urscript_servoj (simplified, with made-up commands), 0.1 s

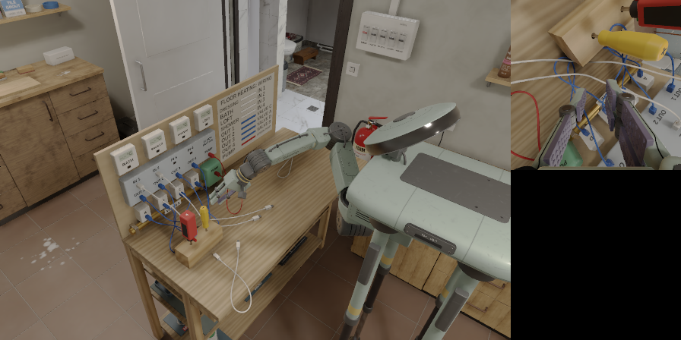R joints 53 110 -77 125 88 -56 115, 708 194 966, 50 42 -76, 35 70 62, 27. Torso joints 593. Base. Camera -51 908 1919, 49 -62 -62, -78 -63 1
servoj([0.9243, 1.9232, -1.3365, 2.1803, 1.5311, -0.9820, 2.0012])
rq_move(197)
set_torso([0.593])
set_base([0.000, 0.000, 0.0000])

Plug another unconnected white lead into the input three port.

servoj([0.6999, 1.9303, -1.3299, 2.1746, 1.5733, -1.3942, 2.2406])
set_base([0.000, 0.000, -0.0001])
